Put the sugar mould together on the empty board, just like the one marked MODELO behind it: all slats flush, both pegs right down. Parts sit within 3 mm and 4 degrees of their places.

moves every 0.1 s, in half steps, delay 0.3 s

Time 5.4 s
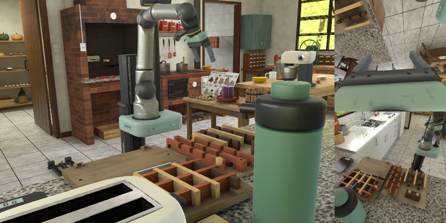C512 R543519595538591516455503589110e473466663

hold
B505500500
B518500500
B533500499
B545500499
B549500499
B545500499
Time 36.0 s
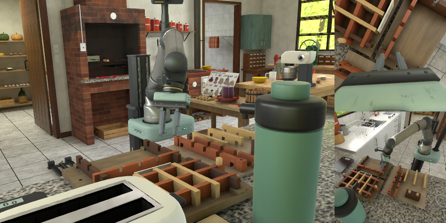C512 R498568477487593465407500536032e503494586

R545510547502444501500
R545512549502444501500
R549514550502446499500
R550522553502446499500
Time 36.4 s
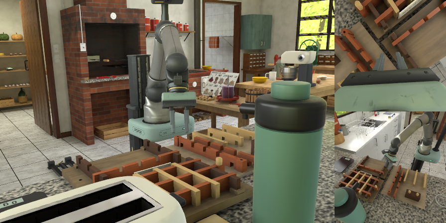C512 R509570489504593464401500489032e498485594

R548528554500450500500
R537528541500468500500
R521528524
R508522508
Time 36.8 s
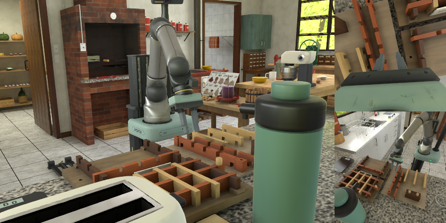C512 R520574500518593469414500449032e492481598

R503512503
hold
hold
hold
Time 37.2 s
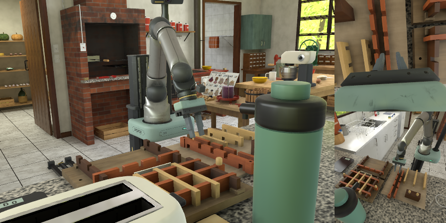C512 R524579505521593471419500441032e492481599

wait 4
R517502490500500500492
R532502482
R529500483
R515498490
R508500494
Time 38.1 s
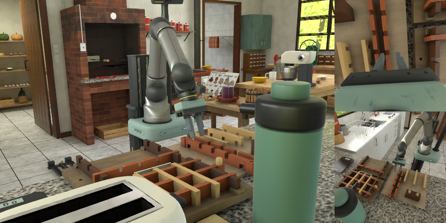C512 R525580504521593471419500442027e492482598

R505500495
R502500499
hold
hold
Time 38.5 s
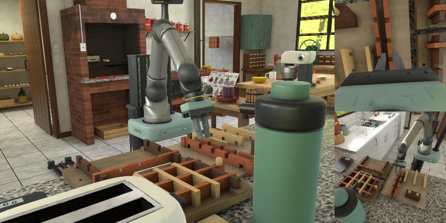C512 R530580501521593471419500442024e495483596

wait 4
R506522491
R512546485
R512550485
R507536487
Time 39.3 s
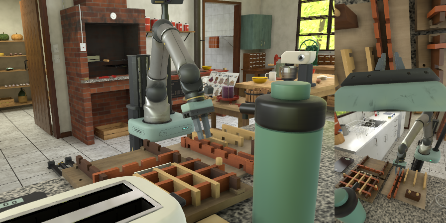C512 R530580501521593471419500441024e495484596

R504522493
R503512497
R502504499
hold
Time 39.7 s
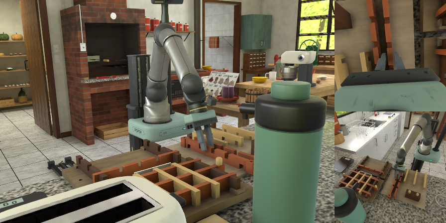C512 R533590498521593471419500441024e497488590

hold
R499500502500500500476
hold
R500500500
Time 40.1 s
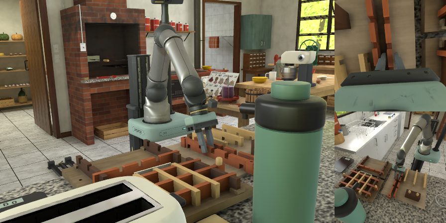C512 R533591498521593471419500441024e497489589

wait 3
R500474500
R498444499
R487412494
R474396489500504500500
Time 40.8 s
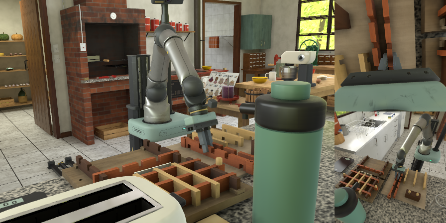C512 R533591498521593471419500441014e497489589

R455408482500526500500
R440434476500548500500
R433460472500556500500
R429476471498558499500
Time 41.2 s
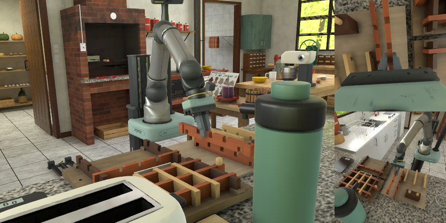C512 R530573496520594471418500442014e495484594

R431488471498558499500
R431492473500558500500
R432498476500558500500
R432502476500558500500
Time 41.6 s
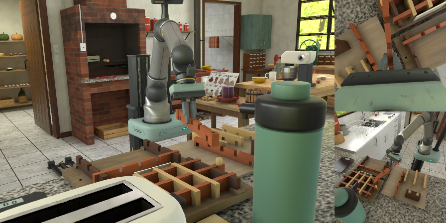C512 R515563491507593465402500480014e497483597

R432506476499556502500
R430508475499558502500
R430510475500558500500
R430516475500556500500
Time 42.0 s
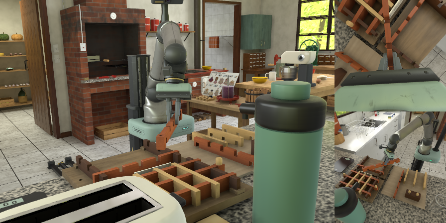C512 R502562486494594465402501519014e500486593

R426528476498556501500
R428538475498550501500
R445544481500530500500
R468544489
